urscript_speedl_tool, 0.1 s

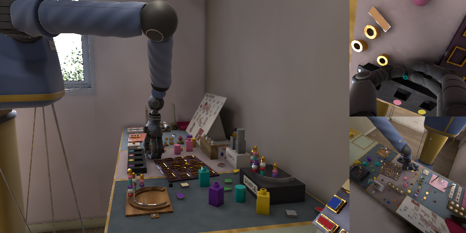R -119 388 1251, -11 99 1, 51 7 -86, 14, tips 0 -19 159, 15 18 160, -15 18 161. Camera 393, 0 15 99, 100 1 0

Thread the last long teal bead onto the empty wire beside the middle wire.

speedl(in_tool([-0.018, -0.008, 0.004, -0.09, 0.24, 0.39]), a=5)
rq_move(230)
set_thumb([0.000, 0.000, 0.000])
set_index([0.000, 0.000, 0.000])
set_middle([0.000, 0.000, 0.000])
